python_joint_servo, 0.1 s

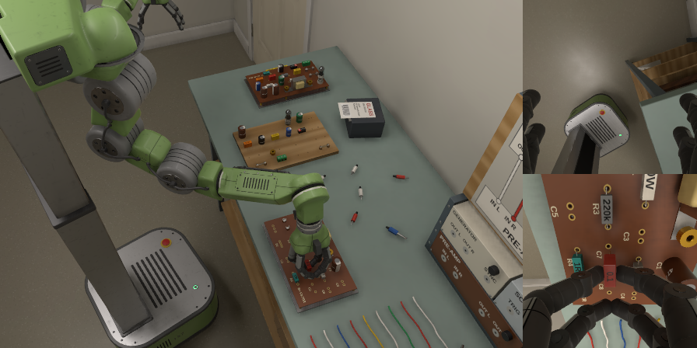R joints 52 -19 71 49 25 -113 -1, 312 -579 68, -8 -24 -97, 96 -27 -1, 6, tips 19 -11 146, 18 12 146, -18 7 146, -18 -4 146. L joints 35 -12 94 27 125 142 -126, 441 446 191, 0 0 -100, 80 -60 0, 126, tips 18 74 147, 18 -74 147, -18 -74 147, -18 74 147. Torso joints 796. Base. Camera -103 -962 1124, 36 52 -77, 82 -58 -1
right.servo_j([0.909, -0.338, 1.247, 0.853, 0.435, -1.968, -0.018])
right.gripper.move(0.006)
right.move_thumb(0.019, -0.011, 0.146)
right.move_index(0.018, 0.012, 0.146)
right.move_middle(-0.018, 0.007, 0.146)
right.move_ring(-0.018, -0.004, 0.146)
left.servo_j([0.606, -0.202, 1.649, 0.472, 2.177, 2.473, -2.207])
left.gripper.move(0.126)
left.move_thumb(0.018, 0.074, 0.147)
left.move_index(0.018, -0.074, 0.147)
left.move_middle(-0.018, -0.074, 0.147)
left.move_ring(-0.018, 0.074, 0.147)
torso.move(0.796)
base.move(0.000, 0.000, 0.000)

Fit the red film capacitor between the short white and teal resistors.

right.servo_j([0.911, -0.335, 1.235, 0.854, 0.423, -1.952, -0.025])
right.gripper.move(0.000)
right.move_thumb(0.019, -0.003, 0.143)
right.move_index(0.018, -0.001, 0.141)
right.move_middle(-0.018, -0.005, 0.141)
right.move_ring(-0.018, 0.007, 0.140)
